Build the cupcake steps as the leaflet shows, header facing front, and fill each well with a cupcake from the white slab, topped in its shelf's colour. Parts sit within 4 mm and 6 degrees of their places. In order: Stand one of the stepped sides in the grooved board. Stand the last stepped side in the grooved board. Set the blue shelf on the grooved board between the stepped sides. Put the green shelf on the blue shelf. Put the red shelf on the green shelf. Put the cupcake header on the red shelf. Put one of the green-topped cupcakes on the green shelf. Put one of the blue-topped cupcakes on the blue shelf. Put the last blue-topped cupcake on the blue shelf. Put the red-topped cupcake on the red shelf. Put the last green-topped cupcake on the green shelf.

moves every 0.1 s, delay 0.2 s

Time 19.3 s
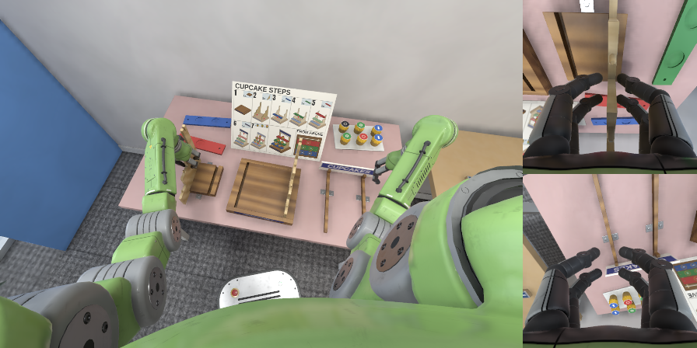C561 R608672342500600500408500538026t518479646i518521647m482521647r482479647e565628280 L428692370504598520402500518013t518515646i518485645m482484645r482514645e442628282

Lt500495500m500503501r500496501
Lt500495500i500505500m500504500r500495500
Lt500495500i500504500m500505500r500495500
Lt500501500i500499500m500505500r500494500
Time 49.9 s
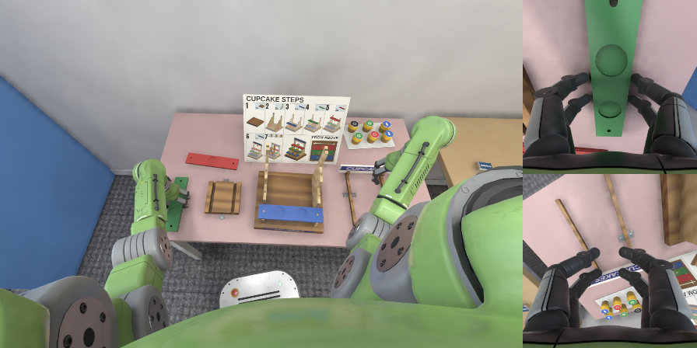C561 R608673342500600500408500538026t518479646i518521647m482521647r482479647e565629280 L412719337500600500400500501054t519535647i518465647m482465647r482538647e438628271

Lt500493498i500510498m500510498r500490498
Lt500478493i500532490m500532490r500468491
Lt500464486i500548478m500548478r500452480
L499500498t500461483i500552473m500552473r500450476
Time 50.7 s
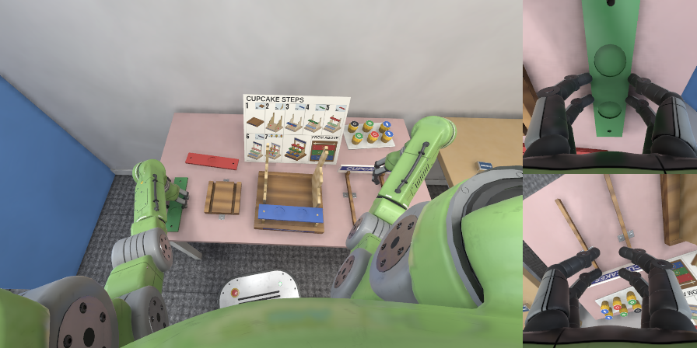C561 R608673342500600500408500538026t518479646i518521647m482521647r482479647e566629280 L413718337500600499400500501049t519532646i518467646m482468646r482533646e439627270

L500487499
hold
hold
hold
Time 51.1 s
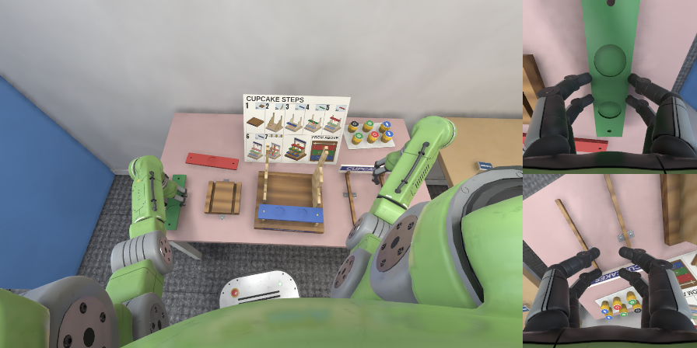C561 R608673342500600500408500538026t518479646i518521647m482521647r482479647e565629280 L413713337500600500400500501049t519532646i518467646m482468646r482533646e439627269

L502490498500498500500
L507479497500495500500
L520472496500490500500e510499487
L533470494500486500500
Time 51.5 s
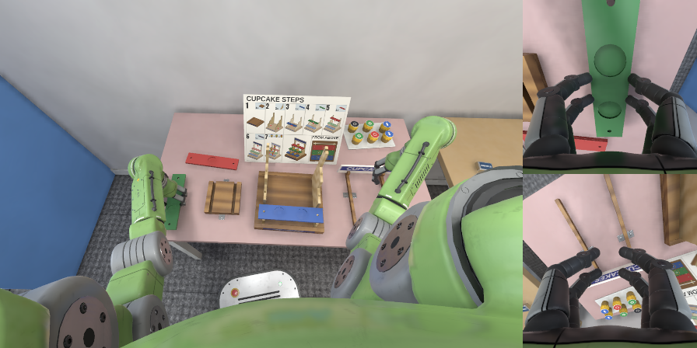C561 R608673342500600500408500538026t518479646i518521647m482521647r482479647e566629280 L415707336500600500400500496049t519532646i518467646m482468646r482533646e440626267

L543472493500484500500
L548476492500483499500
L550480492500482499500
L550483492500482499500
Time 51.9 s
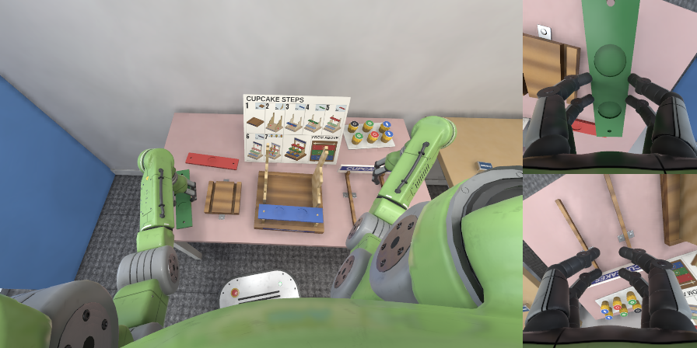C561 R608673342500600500408500538026t518479646i518521647m482521647r482479647e565629280 L431697334499600500403499475048t519532646i518467646m482468646r482533646e447625259

L550485492499482499500
L550485492499481499500
L550486492500481499500
L550487492500481499500
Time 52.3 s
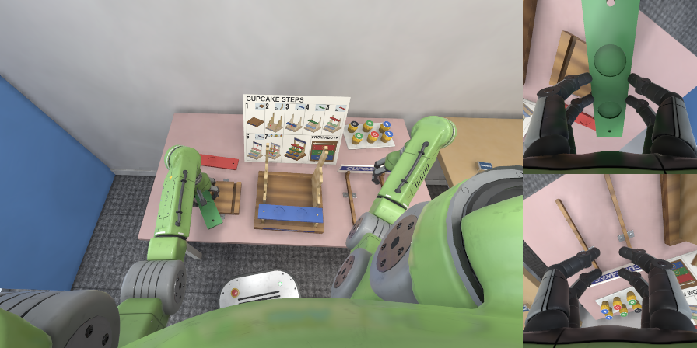C561 R608673342500600500408500538026t518479646i518521647m482521647r482479647e565629280 L453690331499600500414499449048t519532646i518467646m482468646r482533646e452621254

L550488493500481498500
L550489493500481498500
L550489493500482499500
L551489493500482499500
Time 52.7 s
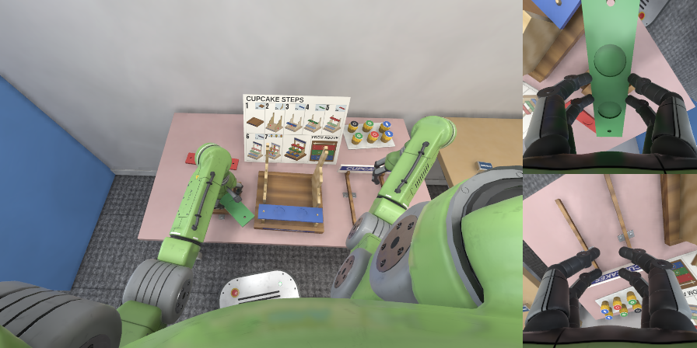C561 R608673342500600500408500538026t518479646i518521647m482521647r482479647e565629280 L475685329500600501432500427048t519532646i518467646m482468646r482533646e455618254

L551490493499481499500
L552490494500481499500
L553491496500482499500
L554492497500482499500
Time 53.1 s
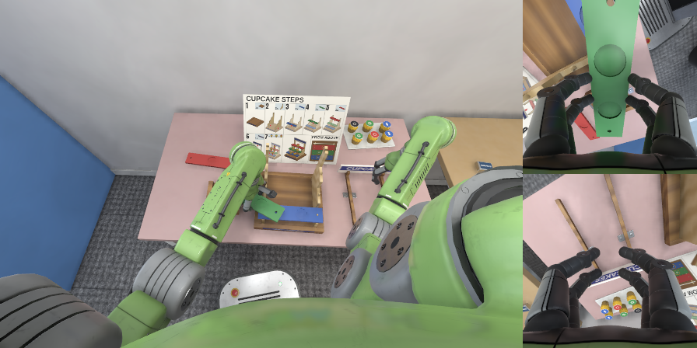C561 R608673342500600500408500538026t518479646i518521647m482521647r482479647e565629280 L501680326499600501459500409048t519532646i518467646m482468646r482533646e462614258

L553495500500483499500
L551498504500483499500
L542503510500486499500
L531508516501489499500
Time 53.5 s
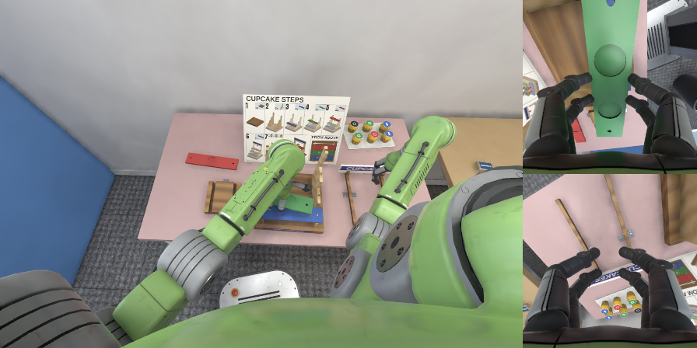C561 R608673342500600500408500538026t518479646i518521647m482521647r482479647e565629280 L523679328499600500483500401048t519532646i518467646m482468646r482533646e474609267

L516510518501493499500
L505510516
L499506509
hold
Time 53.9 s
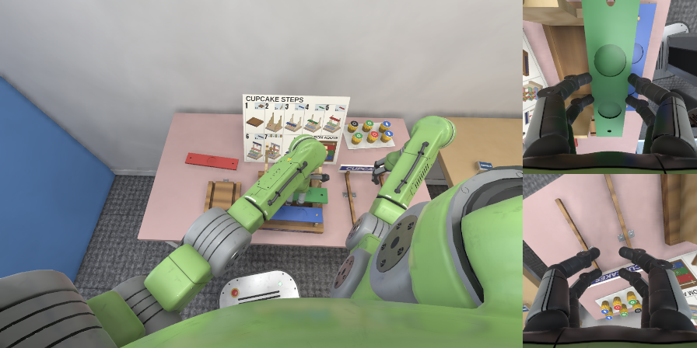C561 R607673342500600500408500538026t518479646i518521647m482521647r482479647e564629280 L529683334499600500492500400048t519532646i518467646m482468646r482533646e482607275

L499499499501500499500
hold
hold
hold
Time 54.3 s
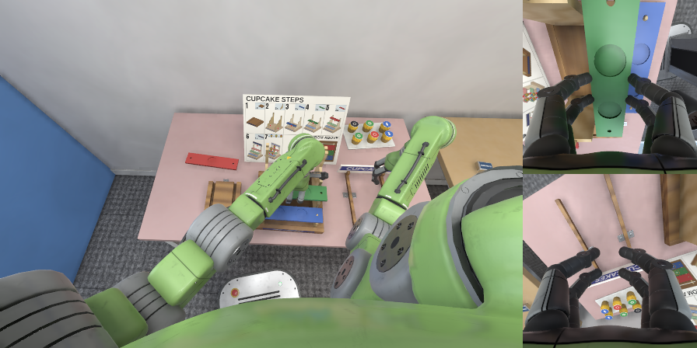C561 R607673342500600500408500538026t518479646i518521647m482521647r482479647e565629280 L530684336500600500492500400048t519532646i518467646m482468646r482533646e482607276

hold
hold
hold
hold
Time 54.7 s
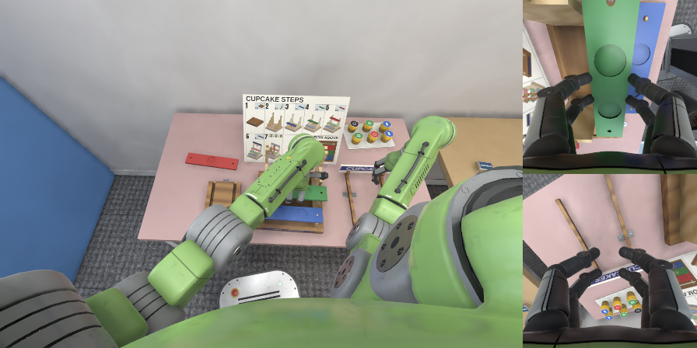C561 R607673342500600500408500538026t518479646i518521647m482521647r482479647e565629280 L530684335500600500492500400048t519532646i518467646m482468646r482533646e482607276

hold
L498502500
L497504501
L497506501
L498506500
L499507499
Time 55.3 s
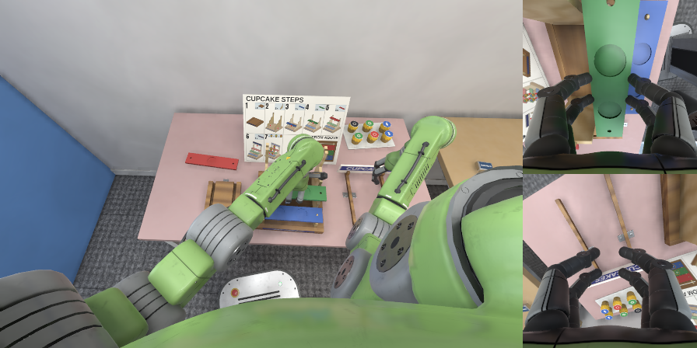C561 R607673342500600500408500538026t518479646i518521647m482521647r482479647e565629280 L529685336500600500492500400048t519532646i518467646m482468646r482533646e482608276

L499507499
L499505499
L499503499
hold
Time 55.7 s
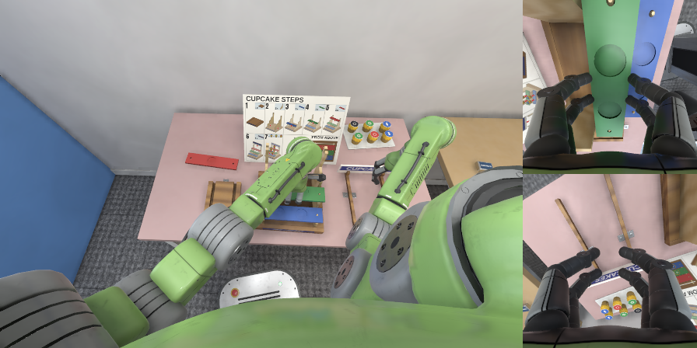C561 R607673342500600500408500538026t518479646i518521647m482521647r482479647e565629280 L529689336499600500492500400048t519532646i518467646m482468646r482533646e482609277

L499501498
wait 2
Lt500480495i500530491m500529491r500473493
Lt500499500i500501500m500501500r500499500
Lt500501500i500499500m500499500r500501500
Lt500501500i500499500m500499500r500501500
Lt500501500i500499500m500499500r500501500
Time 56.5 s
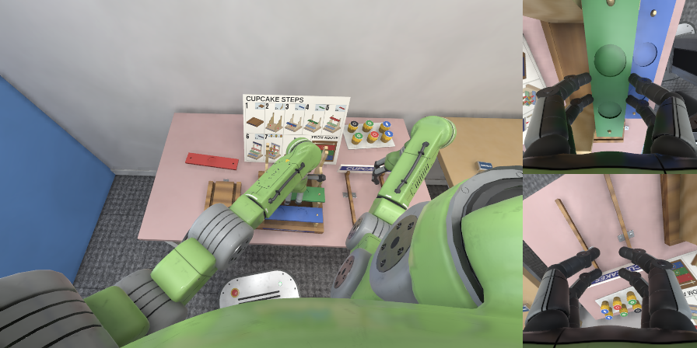C561 R607673342500600500408500538026t518479646i518521647m482521647r482479647e565629280 L529689336500600501492501400053t519534646i518465646m482466646r482535646e482609277

Lt500502500i500499500m500499500r500502500
Lt500504500i500497500m500497500r500504500
Lt500503500m500497500r500503500
Lr500501500
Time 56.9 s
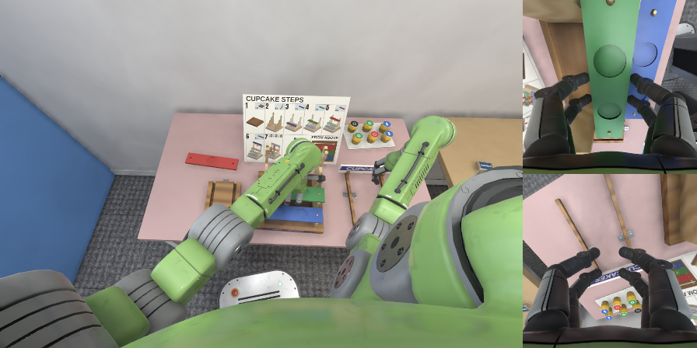C561 R607673342500600500408500538026t518479646i518521647m482521647r482479647e565629280 L529690336500600500492500400057t519536646i518463646m482464646r482537646e482609277

hold
R499500499500502500500 L499494499t500505500i500495500m500494500r500505500
R498502499500505500500 L499486499t499506500
R497505498500509500500 L493477498
R496507498500513500500 L483469495i500498500r500503500e486498490
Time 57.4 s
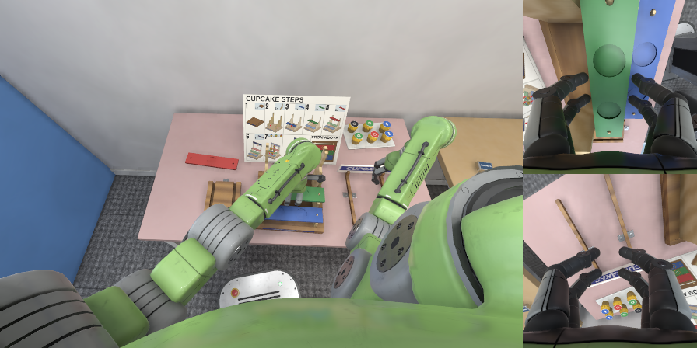C561 R607673342500600500408500540026t518479646i518521647m482521647r482479647e565629280 L529688336500600501492501400065t519541646i518459646m482459646r482540646e482608276

R495508498500516500500e499501500 L470469493e480499486
R495508498501518500500 L459474494
R495508498501518499500 L452482497
R495509498500518499500 L449489500
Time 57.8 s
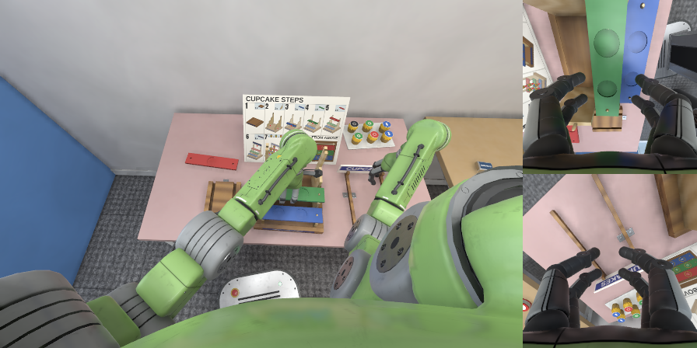C561 R606678342499600500419500558026t518479646i518521647m482521647r482479647e563630279 L520676334500600501492501400071t518544646i518457646m482456646r482544646e473608270

R496508499500518500500 L448496504499501500500
R496508499501518500500 L448502507
R496509499501518500500 L450508509
R496508498500518500500 L451512510500501501500
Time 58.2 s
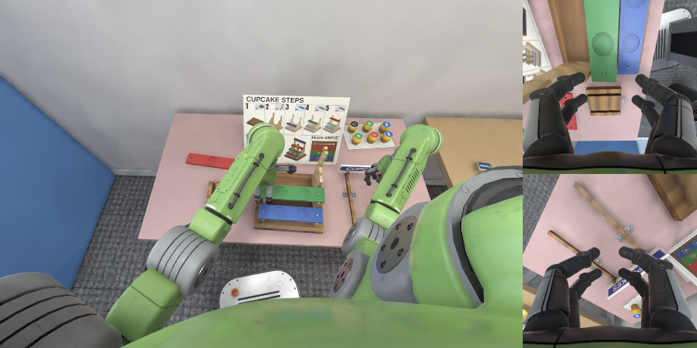C561 R604682342500600500441500581026t518479646i518521647m482521647r482479647e563631278 L496673336501600501491501400071t518544646i518457646m482456646r482544646e463609265

R496507498500518500500 L452516512
R496508499501517500500 L453519513500501501500
R496509499500517500500 L455522514500501501500
R495509499500518500500 L457524514
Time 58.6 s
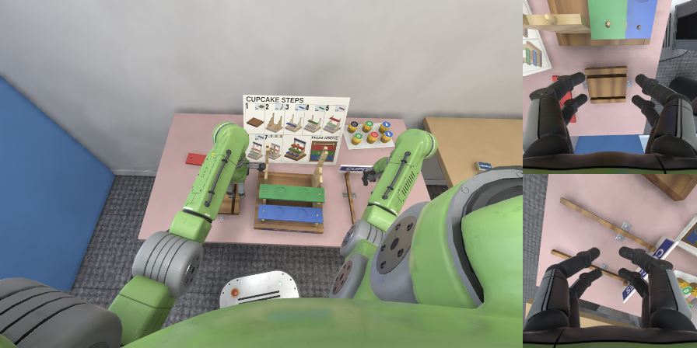C561 R603686341500600500462499592026t518479646i518521647m482521647r482479647e561632276 L477679340501600500490500401071t518544646i518457646m482456646r482544646e457612266

R495508499501518500500 L458525514501501500500
R495508498501517500500 L458526514501502500500
R496507498500515500500 L458527514
R497506498500511500500 L458526514501501501500
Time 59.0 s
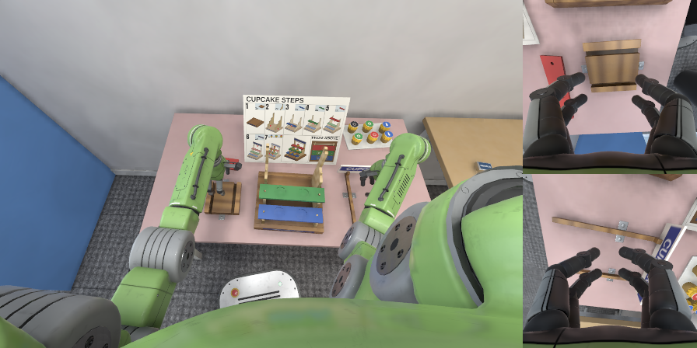C561 R601690341500600501488499599026t518479646i518521647m482521647r482479647e560632275 L458690347501600499488499401071t518544646i518457646m482456646r482544646e452616272

R498504499500506500500 L458525513
L458523512
L463517510501501501500e486504516
L471510506
